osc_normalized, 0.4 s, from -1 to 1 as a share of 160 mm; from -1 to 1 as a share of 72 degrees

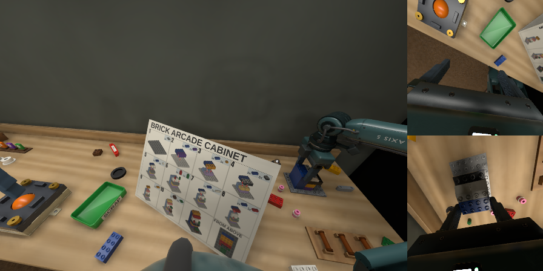R 407 -437 935, 0 -1 -100, -96 28 -1, 65. L 321 399 1102, 1 -1 -100, 0 -100 1, 110. Base. Camera 116 -12 1355, 80 -11 -59, -14 -99 0

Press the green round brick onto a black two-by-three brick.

[0.001, 0.007, 0.088, 0.000, 0.000, 0.000, -0.41, 0.000, 0.000, 0.000, 0.000, 0.000, 0.000, -1.00, 0.000, 0.000, 0.000]
